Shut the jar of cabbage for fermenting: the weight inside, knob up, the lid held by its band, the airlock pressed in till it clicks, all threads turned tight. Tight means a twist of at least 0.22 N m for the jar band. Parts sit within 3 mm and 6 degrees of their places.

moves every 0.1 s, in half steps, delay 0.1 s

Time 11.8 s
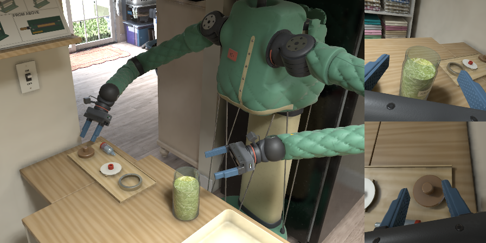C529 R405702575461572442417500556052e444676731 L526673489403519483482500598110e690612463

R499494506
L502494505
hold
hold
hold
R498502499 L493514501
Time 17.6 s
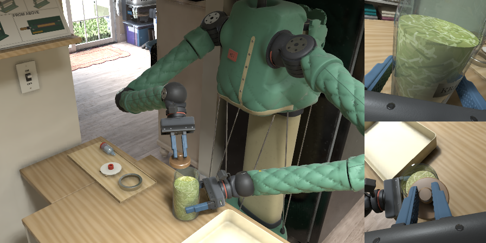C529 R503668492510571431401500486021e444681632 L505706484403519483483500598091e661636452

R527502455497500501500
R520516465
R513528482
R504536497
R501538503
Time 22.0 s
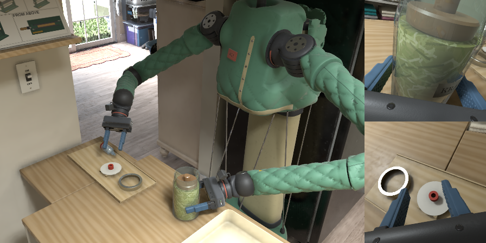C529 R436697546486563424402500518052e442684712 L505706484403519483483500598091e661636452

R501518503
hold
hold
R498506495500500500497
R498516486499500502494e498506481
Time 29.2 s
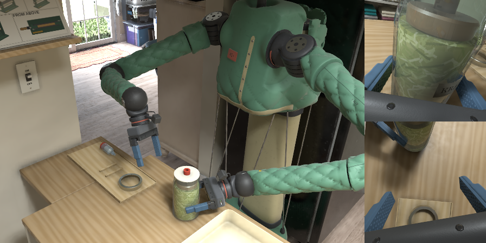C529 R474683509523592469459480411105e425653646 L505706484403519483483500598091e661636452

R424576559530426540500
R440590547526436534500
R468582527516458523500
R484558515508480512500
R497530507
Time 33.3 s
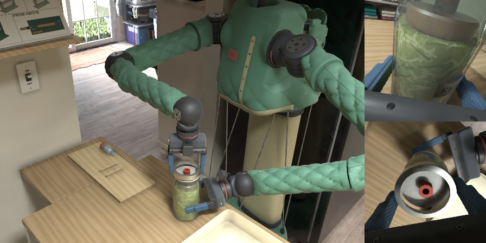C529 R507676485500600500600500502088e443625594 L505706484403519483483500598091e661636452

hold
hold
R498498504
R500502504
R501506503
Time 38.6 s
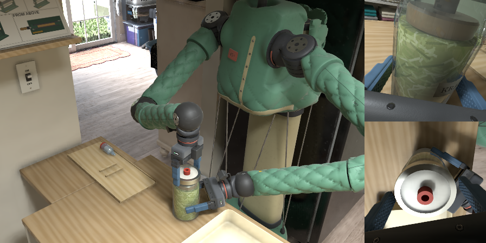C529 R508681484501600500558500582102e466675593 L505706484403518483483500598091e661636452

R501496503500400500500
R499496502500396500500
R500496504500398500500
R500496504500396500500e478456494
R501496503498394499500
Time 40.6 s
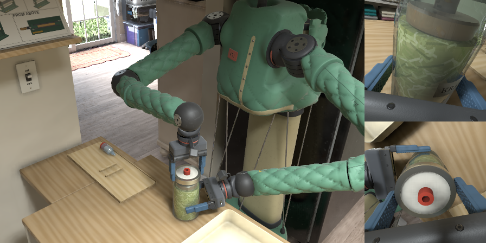C529 R508681484500600500407500463089e448644594 L505706484403519483483500598091e661636452

R500498504500546500500
R500498504500588500500e519534493
R501498503500608500500
R501498503500616500500
R503498504500616500500
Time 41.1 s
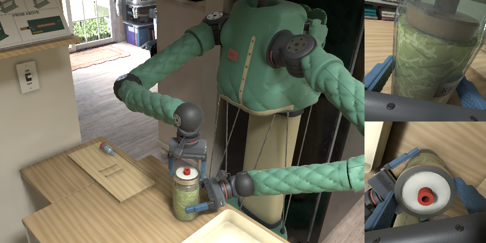C529 R508681484500600501403500523089e450649594 L505706484403519483483500599091e661636452

R503498504500614500500e530546492
R503498504500614500500
R503498504500616500500
R503498504500616500500e536548490
R504498502500608500500
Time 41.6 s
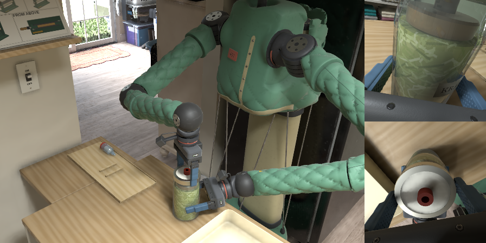C529 R508681485500600500470500595089e455660594 L505706484403518483483500599091e661636452

R504498502500590500500e515512492
R504498502500570500500e492476494
R504498502500554500500e483462494
R504498502500544500500e483462494
R504498502500536500500e483460494
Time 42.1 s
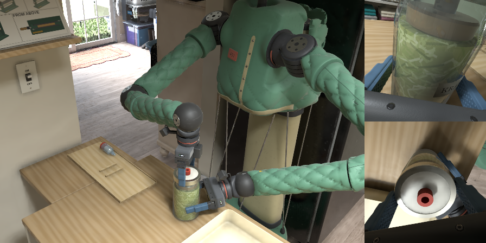C529 R508681485500600501536500593089e456661594 L505706484403518483483499599091e661636452

R504498502500528500500e483458494
R502498501500526500500e487462494
R502498501500526500500
R502498501500522500500
R501498503500514500500
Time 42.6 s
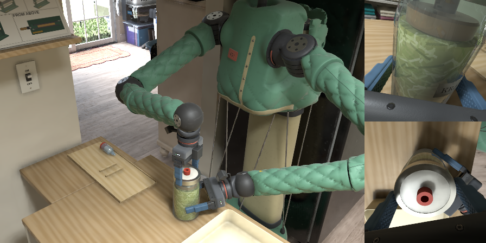C529 R508681485500600500556500583089e451652594 L505706484403519484484500599091e661635452

R499498502500512500500
R500496504500500500500 L501496503500500500500
L501496503500498500500
hold
hold
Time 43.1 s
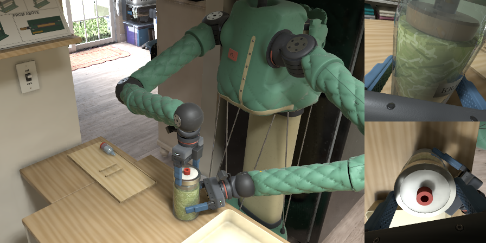C529 R508681485500600500558500582088e451653594 L505706484403519485485500599091e661635452

hold
R498496504500500500513
hold
hold
hold
R503490504e502488492
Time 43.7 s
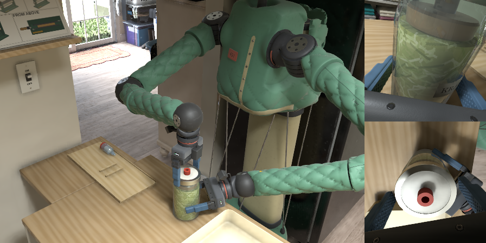C529 R508681485500600501558500582101e451653595 L505706484403519485484500599091e661635452

R503472504e492460489
R497448507500498500495e482438492
R483428523500494500500e465412504
R462428544497484501489e452418528
R437460570496468503500e439452564 L498496504
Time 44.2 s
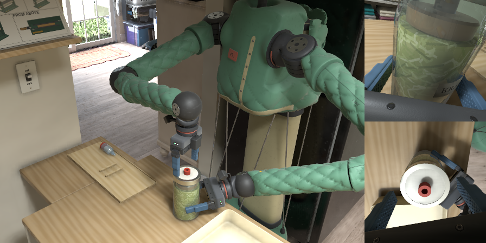C529 R505671487500600500555500583090e446641595 L505706484403519485484500599091e661635452

R421498589494448504493
R413516596493430506500
R413518596492418507494
R416520595492412507500
R417518594492410507493
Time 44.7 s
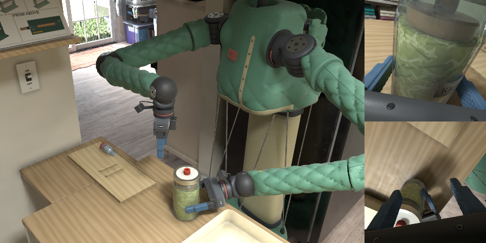C529 R485671509497600493503507600077e428634620 L505706484403519484484500599091e661635452

R416518595492408507500
R415518597492408507493
R417520598492408507500
R415518597491408509495
R416518595489410508500
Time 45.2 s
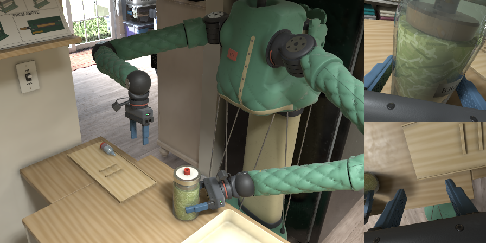C529 R463677533500599483429511569058e417633656 L505706484403519484484500599091e661635452

R419518594490410507500
R421518594492412507500e500492619
R422516592492414507500
R422516592492414507500
R422520592492414507500
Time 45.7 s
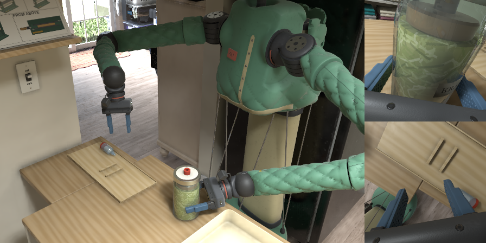C529 R442682557509597478400508497058e416631691 L505706484403519484484500599091e662635453

R425530591492418507500
R428546588492424507500
R444568569493442506500e515514549
R461584550496458503500
R479572526499478502500
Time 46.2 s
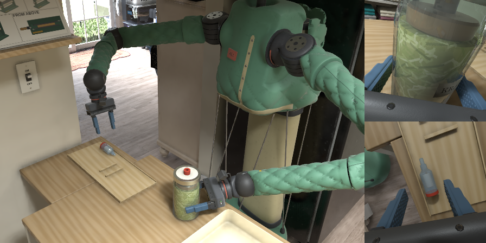C529 R425695577517597480422501438058e420632714 L505706484403519484484500599091e662635453

R492550512499492502500
R501524503
R501506503
hold
hold
R504510500500500500497
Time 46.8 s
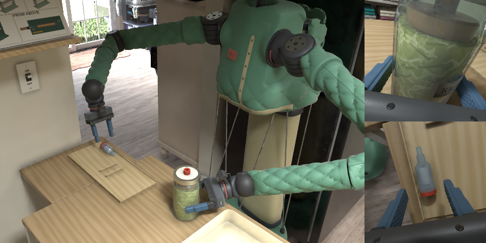C529 R423704579517597481426500433058e422635715 L505706484403519484484500599091e662635453

R507522494
R511540490500500500496
R511546490
R509544495
R504532500
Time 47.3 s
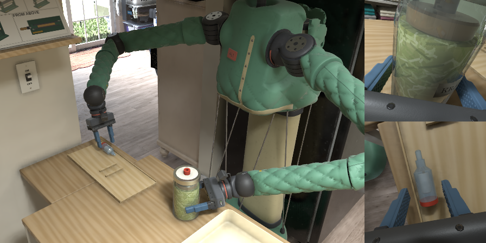C529 R424711577517597481426500433052e422639713 L505706484403519484484500599091e662635453

R502518501
R502506501498500499460
R499498502498500499460
R501498503500500500469
R501498503
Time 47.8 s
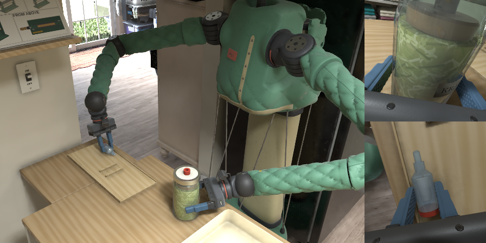C529 R425716577518596481426500433031e422641712 L505706484403519484484500599091e662635453

R501494503
R501478503
R502454501499498502500
R504420497495494506500e492468498
R509392491490486511500e490458498
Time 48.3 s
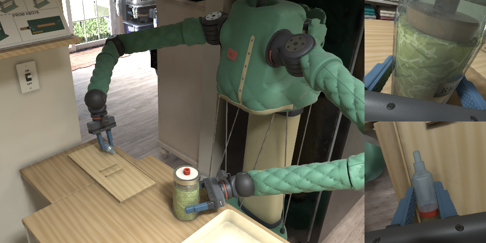C529 R425712576517597481426500433031e422640712 L505706484403519484484500599091e662635453

R516380479484472521500e490458498
R525382465478460529500e490464493
R533398453472454536500
R538414447471452539500
R548428439468448540500
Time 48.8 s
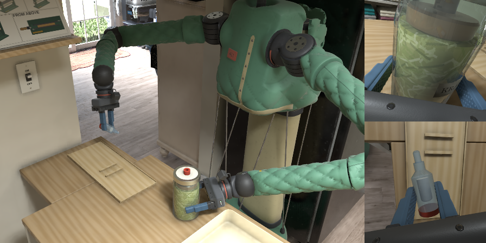C529 R430685569504595468449475418031e420629713 L505706484403519484484500599091e662635453

R554436432468448540500
R561448427468448540500
R564458424468448540500e491508454
R568466421468446540500e491514452
R569470422468448540500e493518448
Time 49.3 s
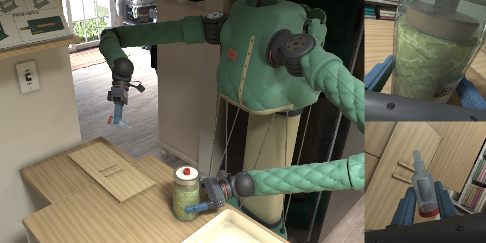C529 R444670551492581442504442418031e418629705 L505706484403519484484500599091e661635453

R571472423468448540500e494522446
R573474424468448540500e494518442
R574474422468448540500e494514438
R574472422466448539500
R575472425468448540500
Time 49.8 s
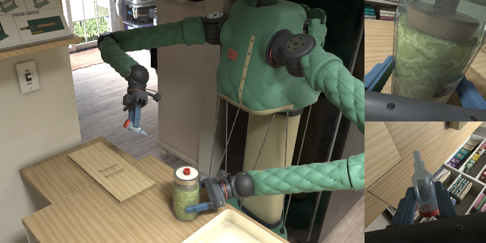C529 R462663530499560420559436451031e416632691 L505706484403519484484500599091e661635453

R577472425468446540500
R574472426469448538500
R576474427468448540500e494458413
R575474429468448540500e496436405
R577474430469448538500e497412397
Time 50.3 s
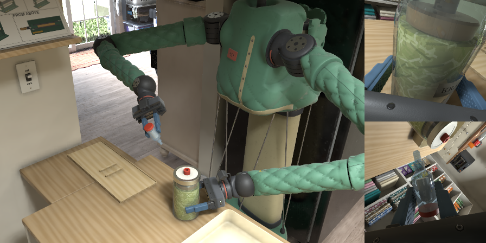C529 R481657510522539411590457503031e415630672 L505706484403519484484500599091e661635453

R581474425469448538500e504388378
R582476423472452537500 Le494508499
R582488423477462531500
R574500431484474521500
R551528457492486512500
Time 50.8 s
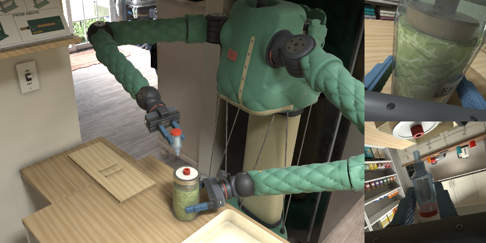C529 R502651489548528417587494549031e417606644 L505706484403519485484500599091e661635453

R520532485497494505500
R504526502
hold
hold
hold
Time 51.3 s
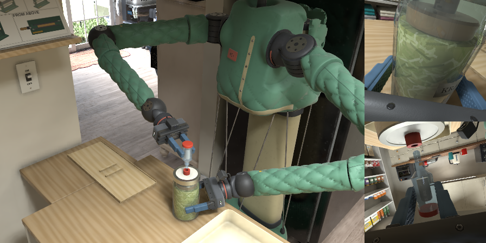C529 R508658483552528420584500555031e420609634 L505706484403519484484500599091e661636453

hold
hold
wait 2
R503498504498500499500
R500502504
R500508504
